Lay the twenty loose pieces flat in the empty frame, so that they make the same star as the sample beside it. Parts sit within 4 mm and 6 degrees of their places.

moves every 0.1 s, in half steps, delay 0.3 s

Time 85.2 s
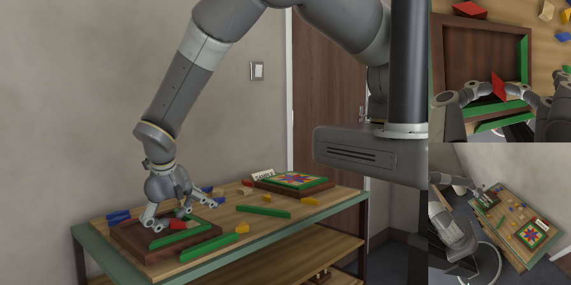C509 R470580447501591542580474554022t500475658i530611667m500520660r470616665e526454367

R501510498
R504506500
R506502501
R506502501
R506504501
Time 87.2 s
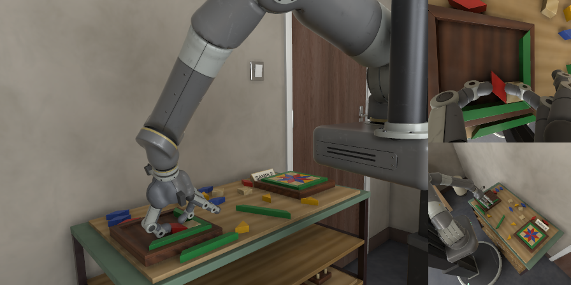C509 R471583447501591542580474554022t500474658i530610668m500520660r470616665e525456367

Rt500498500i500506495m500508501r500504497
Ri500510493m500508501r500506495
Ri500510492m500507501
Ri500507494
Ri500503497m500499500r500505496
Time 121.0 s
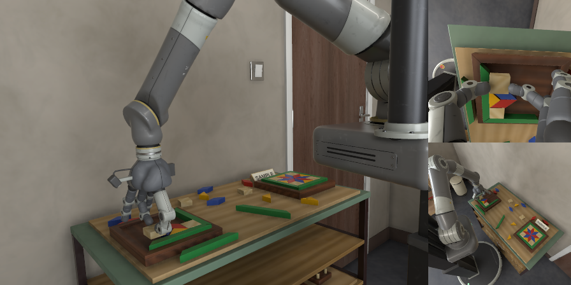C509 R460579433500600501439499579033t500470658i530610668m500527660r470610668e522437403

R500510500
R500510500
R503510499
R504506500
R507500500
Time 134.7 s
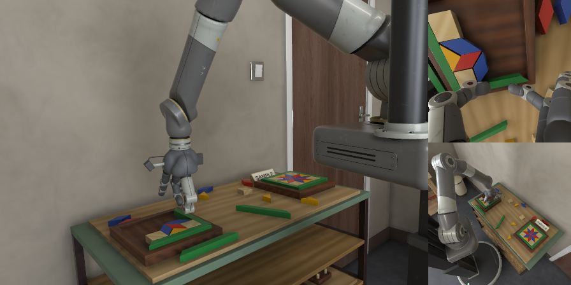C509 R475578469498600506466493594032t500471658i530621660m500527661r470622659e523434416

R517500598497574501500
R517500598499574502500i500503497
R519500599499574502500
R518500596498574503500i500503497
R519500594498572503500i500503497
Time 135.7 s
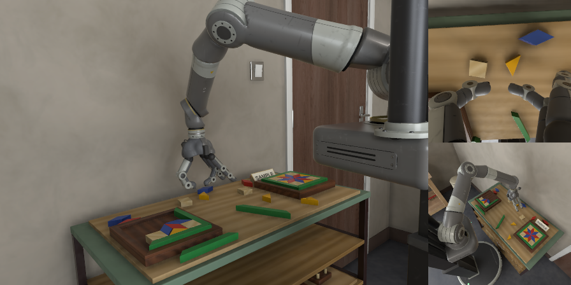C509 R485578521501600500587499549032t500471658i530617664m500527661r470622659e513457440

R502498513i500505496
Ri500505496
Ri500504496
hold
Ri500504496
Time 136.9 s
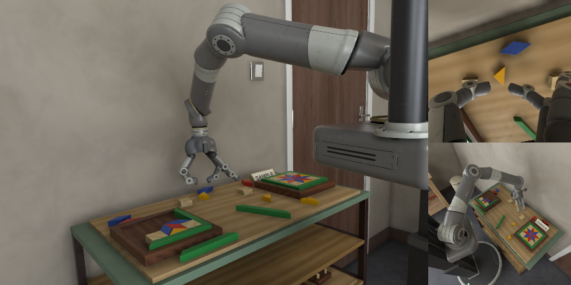C509 R486578530500600501594500533032t500471658i530621660m500527661r470622659e513462446

R500526500
hold
R500502500
hold
hold
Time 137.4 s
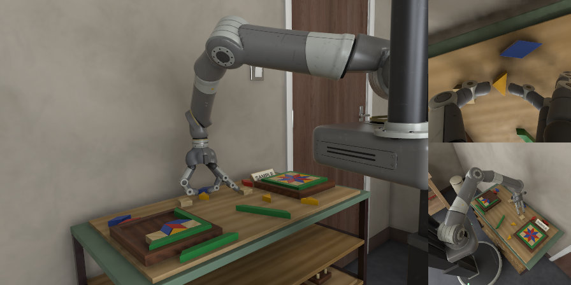C509 R486588530500600499594500533032t500471658i530621660m500527661r470622659e512468449

hold
Rt500505500i500503497m500494499r500503498
hold
hold
Rt500503500i500504496m500495500
Rt500503500
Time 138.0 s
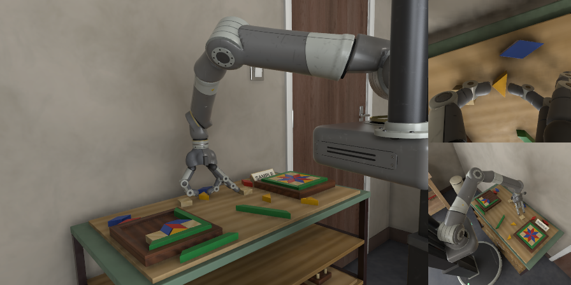C509 R486589530500600499594500533028t500473658i530621660m500524660r470623658e512468449

Rt500498500m500499500
Rt500500499i500502498m500498498r500496503
Ri500500499r500493506
Rt500502499i500499501m500497499r500493506
Rr500494505
Ri500501499r500493505
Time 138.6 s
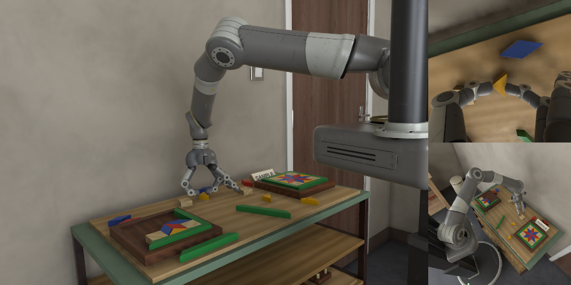C509 R486589530500600500594500533021t500475658i530619662m500520659r470622659e512468449

Rr500494504
R500490500i500499500
R500468500i500497502r500498502
R500448493500498500500i500496503m500497499
R498434480i500495504r500499501
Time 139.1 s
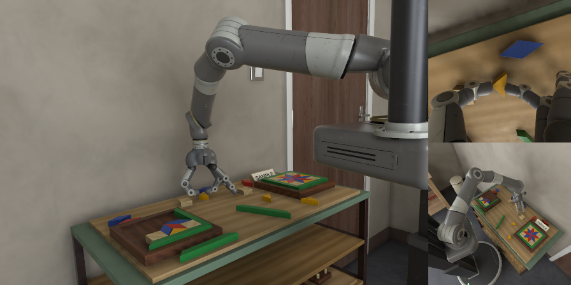C509 R486588530500600499594500533021t500475658i530617664m500519660r470612667e512468449

R490442451500494500500
R485470413501488498500e495460424
R481492387501484498500i500500499
R478500380501484498500
R478500383499484497500i500499500
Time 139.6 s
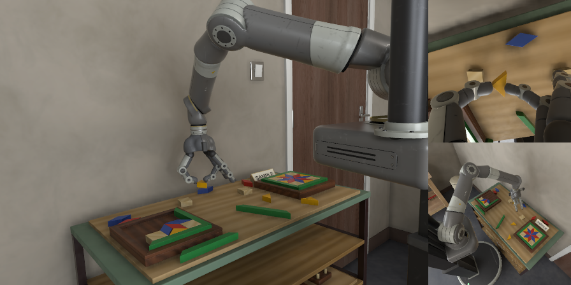C509 R485575522499600500593501536021t500475658i530612668m500519660r470611668e513458443

R480500384499482497500
R478500383500482500500
R479500381500484500500
R482500392499484497500e513488426
R484502408499486497500e512494439
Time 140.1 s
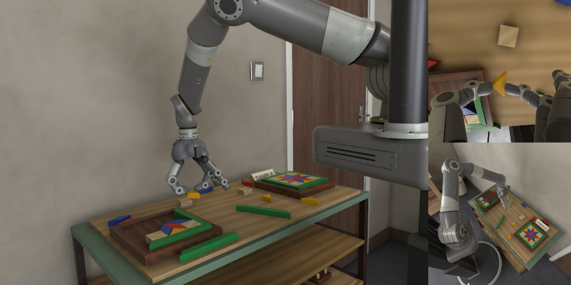C509 R479574489500600501586499551021t500475658i530610668m500519660r470611668e514449419

R488508429498490499500e508498456
R492512448498494499500
R496512469
hold
R499502497499500502500
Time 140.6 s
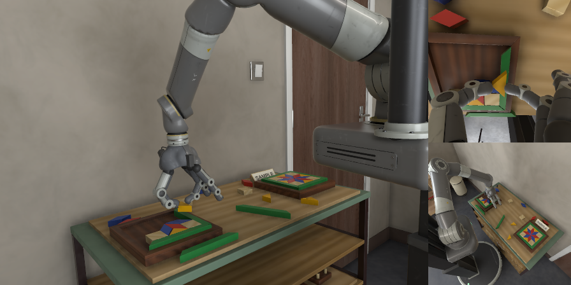C509 R474575464501600501579498561021t500475658i530610668m500519660r470611668e518445400

hold
hold
hold
hold
hold
R499500502
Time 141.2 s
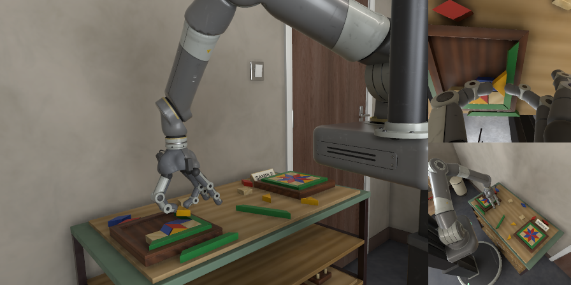C509 R474577461501600501579499562021t500475658i530610668m500519660r470611668e518445398

R499504502501500498500
R499510502500500496500
R498510499
R500510500500500500500
R502512501
R502512501
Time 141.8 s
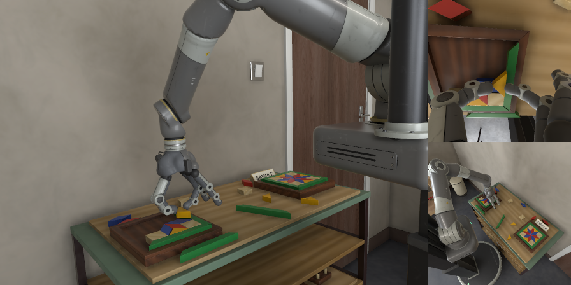C509 R473578461503600501579497562021t500475658i530610668m500519660r470611668e517447398

R500510500
R500510500
R502508501
R503504499
R505500496
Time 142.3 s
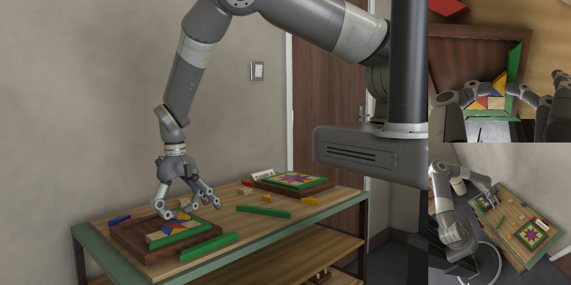C509 R473581461503600501579497562021t500475658i530610668m500519660r470611668e516449398

R505500496
R504500498
hold
hold
hold
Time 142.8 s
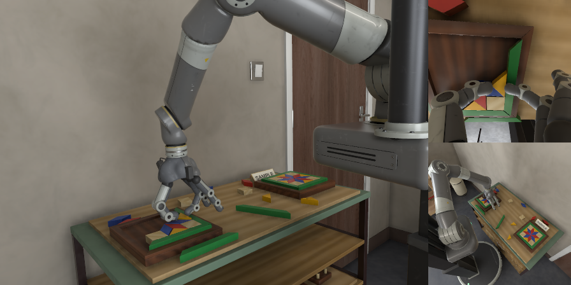C509 R474582460502600501579497562021t500475658i530610668m500519660r470611668e516449398

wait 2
Rm500498499
Rt500501500m500499500
Rt500499500m500501500
Rt500497500m500503500
Rt500495500m500505500
Rt500497500i500507496m500506500r500506496
Ri500510493r500510493
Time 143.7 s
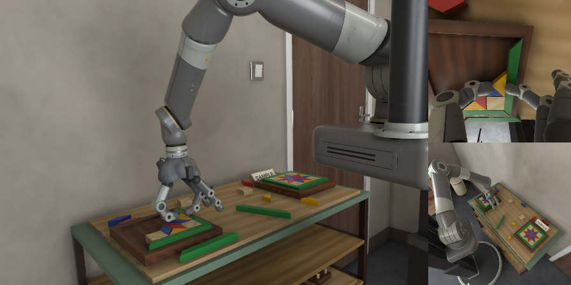C509 R474582460502600501579497562023t500474658i530610668m500520660r470611668e516449398

Ri500510492r500510492
Rr500507494
Ri500503498r500505496
hold
R502498501i500505496r500503497
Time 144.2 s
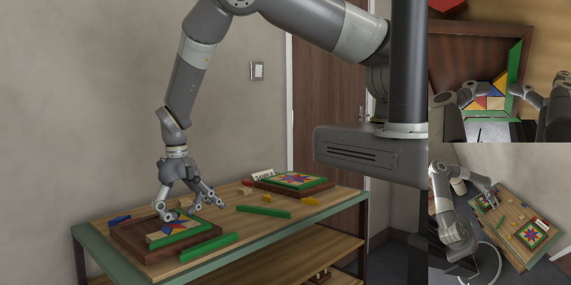C509 R474582460502600501579497562031t500471658i530617664m500526660r470619662e516449398

R502492504i500506495r500502498
R508480514
R515474533501496503500
R525482555502490508500i500502498
R534490575502486515500
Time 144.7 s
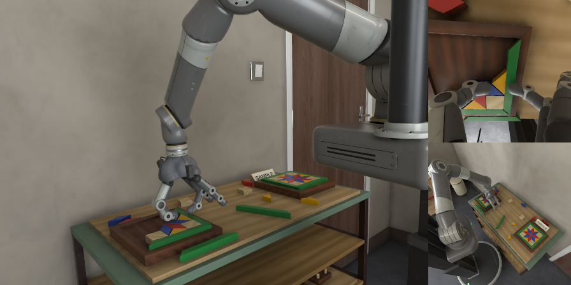C509 R475581461502600501579497562032t500471658i530622659m500526660r470624657e516448398

R542488592503482518500i500502498
R547482599503480521500i500503497
R547480602502480523500e535456611
R546480604501480522500
R546482601499480521500
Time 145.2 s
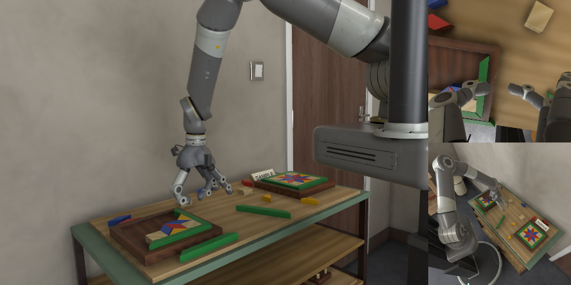C509 R483576480490599503570505571032t500471658i530622659m500526660r470624657e520439413

R546482601499482521500
R546482604499482521500
R545482606499482521500
R547482607496482521500
R548482605495482523500e548526598
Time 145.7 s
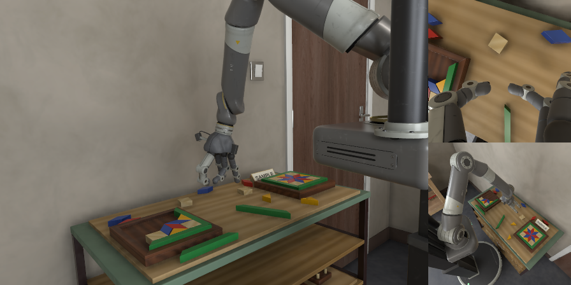C509 R495571509470595499553517583032t500471658i530622659m500526660r470625657e531430444

R547482602495484520500e548534593
R543484597495486520500e550538590
R538490587494488517500
R531498571494490513500
R521510550497494508500
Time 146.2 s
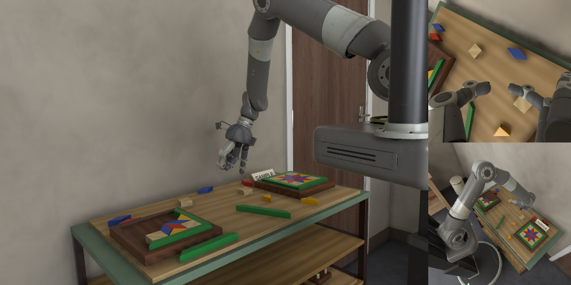C509 R508566537453588489534529589032t500471658i530622659m500526660r470625657e545435472

R513516532
R506510513
hold
hold
hold
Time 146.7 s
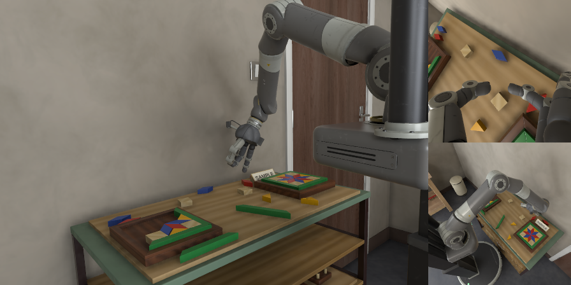C509 R514567552447583483525535590032t500471658i530622659m500526660r470625657e554446488

hold
R500524500
R498546499
R498550499
R499538497
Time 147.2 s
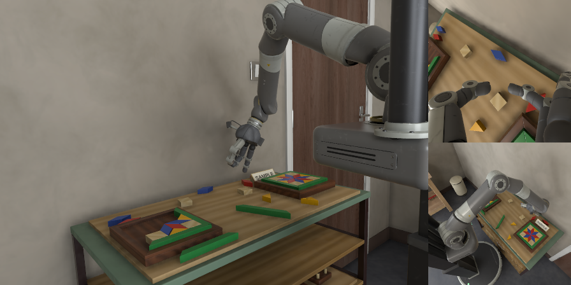C509 R514568552447583484525534590032t500471658i530622659m500526660r470625657e554446488

R505522484
R507506474
R506498468
R502496471
R501492484
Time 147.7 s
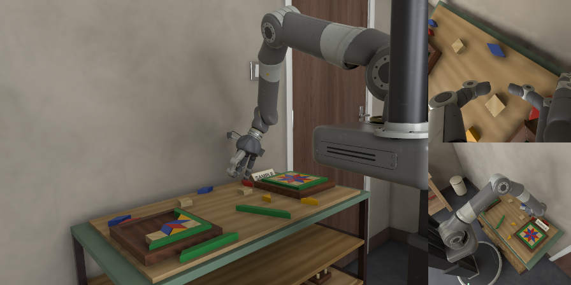C509 R515578549447583484525534590032t500471658i530622659m500526660r470625657e553450491

R498480499
R501468503
R502462501
R500464500e498482485
R500472500
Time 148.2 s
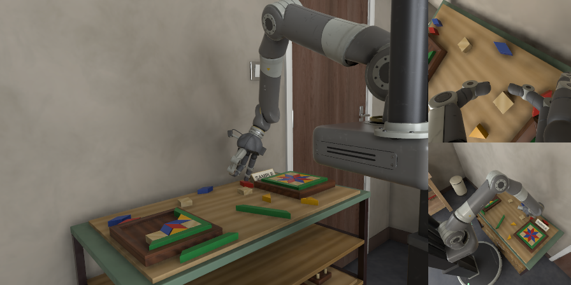C509 R515575546447583484526534590032t500471658i530622659m500526660r470625657e553447489

R498484499
hold
hold
hold
hold
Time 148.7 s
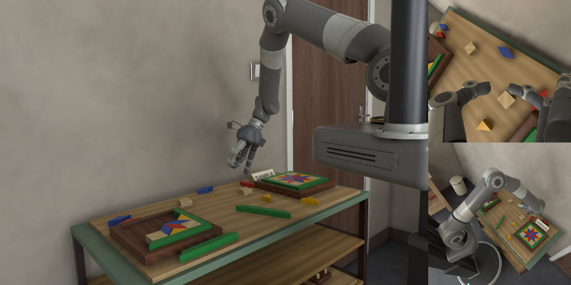C509 R515567545447583484526534590032t500471658i530622659m500526660r470625657e553442485

R510504511507502493500t500499500m500501500
R519510519513506482500
R523526524519510469500
R529542530524514458500m500501500
R535548535527518449500
R536542541528524444500
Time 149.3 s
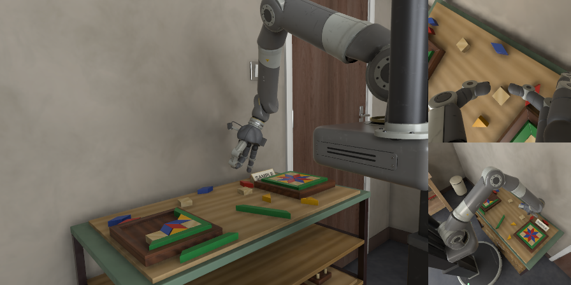C509 R518569549454588491531526591033t500471658i530622659m500527660r470625657e551441483

R531520538525524448500e397568427
R525500532520522456500e411572431
R519492526516516467500
R516496519510512476500
R512500512
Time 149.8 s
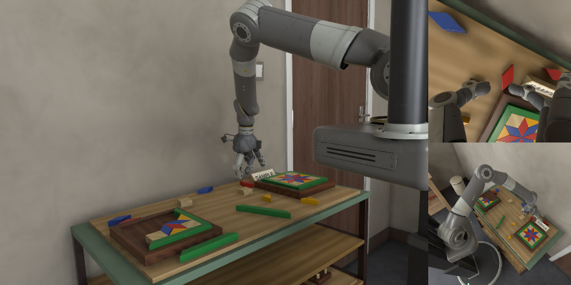C509 R528579559499599516551487585034t500470658i530622659m500528660r470625657e529452469

R502502504503502495500
R500500500501500498500
hold
R500500500
hold
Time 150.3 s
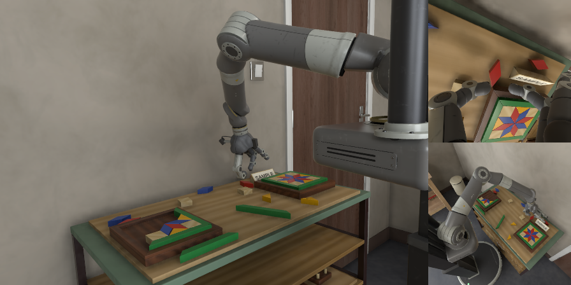C509 R531578562515597522555474579034t500470658i530622659m500528660r470625657e520462462

hold
R501500498499486502500t500502499i500502498m500498499r500499501
R504500498497470501500i500499501m500497499r500494505
R507498497496456502500t500501500i500502498m500498500r500499500
R505498496493444503500i500504496m500500501r500502499
R506498494492434502500i500504496
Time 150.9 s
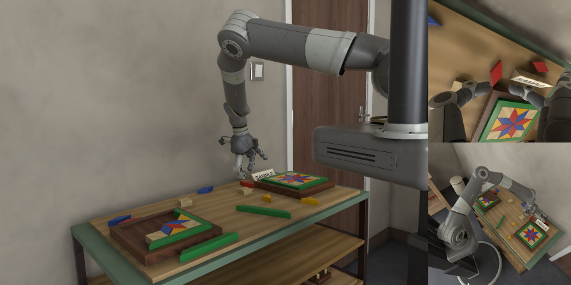C509 R531578562512597522546475585032t500471657i530621660m500526659r470623658e521459463

R506500494492426502500i500504496
R505498496493422500500i500505496
R504498498491422499500e558472543
R504500498489422498500i500503497
R503500499490420496500
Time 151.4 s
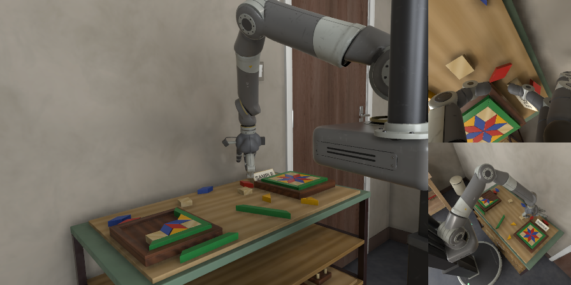C509 R532578561499598519491481598031t500472658i530622660m500526660r470625657e534448471

R503498499493422496500
R500498500494422494500
R496498502494422494500
R493500507494422494500e519514523
R494500510497422493500
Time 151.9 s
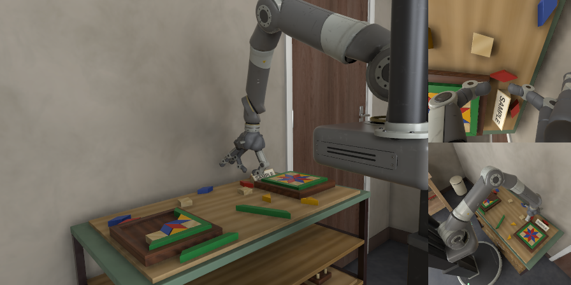C509 R533578560492599508425489565031t500472658i530625656m500526660r470625657e548443482

R490500508498424492500
R493500507500434493500
R493498507501444494500
R496498507500458496500
R494498506499470497500
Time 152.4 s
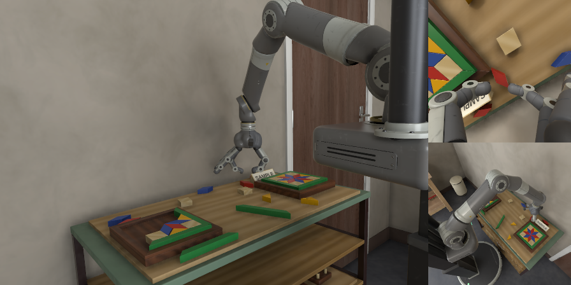C509 R531578562497600500400497497031t500472658i530625656m500526660r470625657e554446488

R496500502501486498500
hold
R500500500500500500500
R500500500
hold
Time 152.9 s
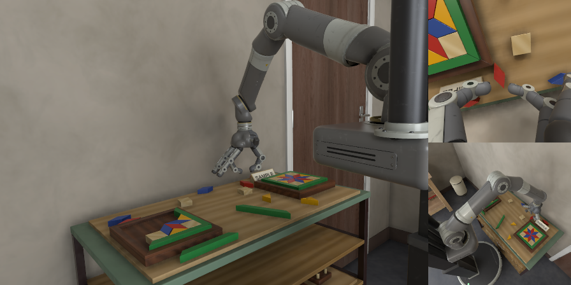C509 R530577563500600500406500467031t500472658i530625656m500526660r470625657e555447490

hold
R500514500
R500530500
R500540500
R499538502502498501500
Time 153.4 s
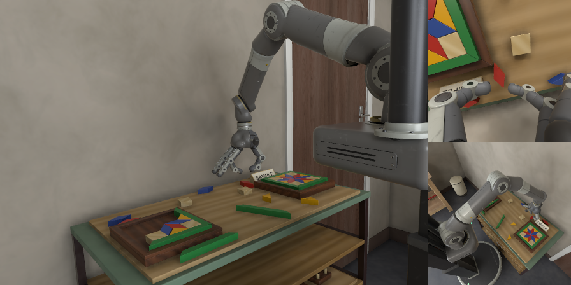C509 R529578563500600500406500467031t500472658i530625656m500526660r470625657e555447490

R502534501
R502524501500500500500
R500512500
R500502500
hold
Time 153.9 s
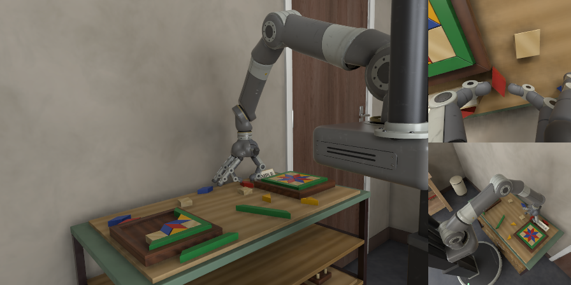C509 R529588564500600500406500466031t500472658i530625656m500526660r470625657e554453493

hold
R500500500
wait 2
Rt500505500m500495500
hold
Rm500495500
Rt500503500m500495500
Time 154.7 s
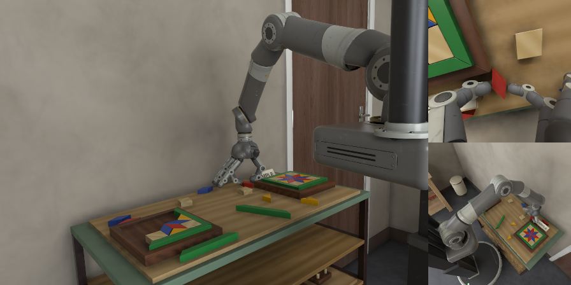C509 R529589563500600500406500467031t500472658i530625656m500526660r470625657e554454493

Rt500503500
Rt500499499i500498502m500497498r500498502
Rt500500499i500493506r500494505
Rt500502499i500493506m500496498r500493506
Ri500492506r500492506
Ri500493505r500492506
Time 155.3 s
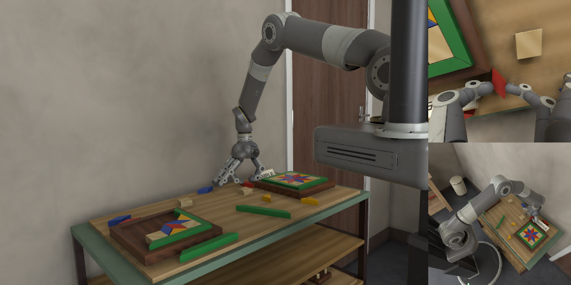C509 R529588563500600500406500467021t500476658i530625657m500521661r470624657e554454493

R500490500i500493505r500493505e494494494
R500470500t500502499
R497448493
R492434483
R475442461500508500500
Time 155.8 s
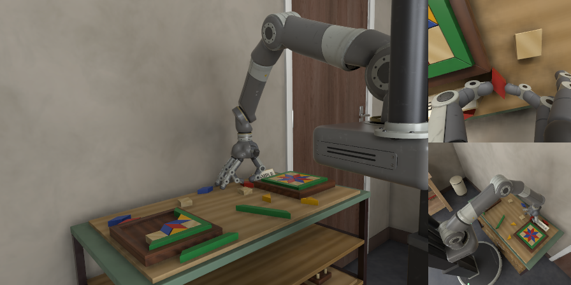C509 R530587564500600500406500467021t500476658i530613666m500520660r470612666e553452492

R454470427500522500500
R441492405498532499500
R440498399498536499500e450472432
R440500399500538500500
R438500398500538500500
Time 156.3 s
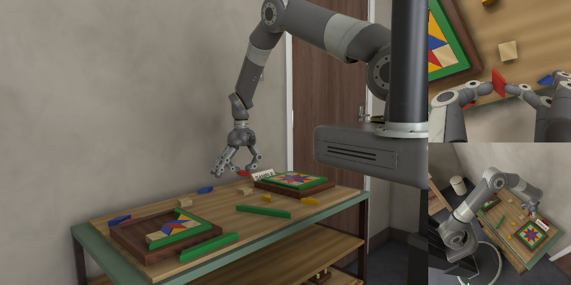C509 R524575554499600500403499474021t500476658i530611667m500520660r470611667e551441484

R440500399498536499500
R439500401498536499500
R439500401500536500500
R438500398500536500500
R438500398499536502500e463494419
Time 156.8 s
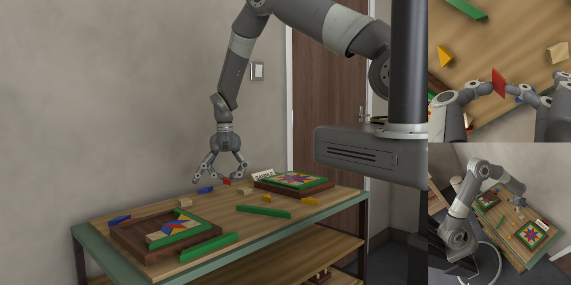C509 R507574526500600500400500510021t500476658i530611667m500520660r470611667e539435465

R438500398499536502500e466498418
R440500399500536500500
R440500399500536500500
R440500399500536500500
R439500401500536500500
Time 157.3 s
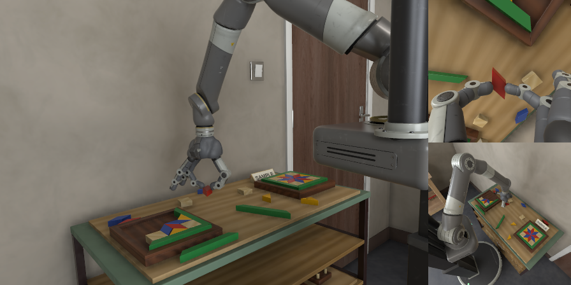C509 R489574498499600501410499544021t500476658i530611667m500520660r470611667e529433443

R445500410500532500500
R454504422499528502500
R462506439499520502500
R472512454500510500500
R483512471e490516475
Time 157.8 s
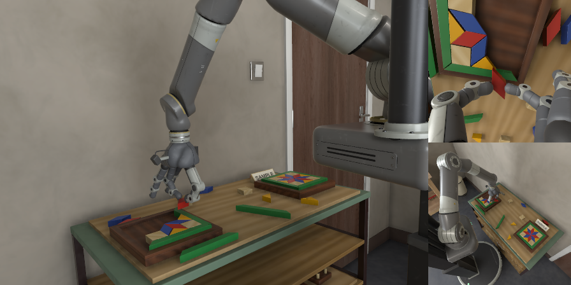C509 R473574471500600501430499572021t500476658i530611667m500520660r470611667e522435421

R493506489
R500500500499500502500
hold
hold
hold
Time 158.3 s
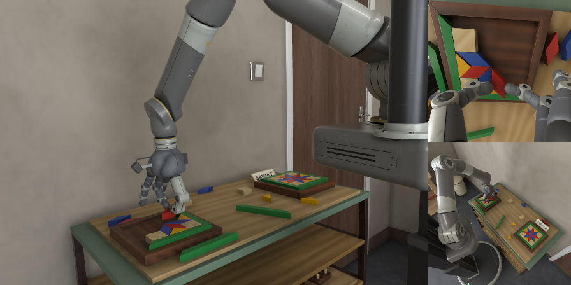C509 R466577460500600502438499578021t500476658i530611667m500520660r470611667e520439413

hold
hold
R500502500
R501506498499500497500
R501510498
R500512500498500499500
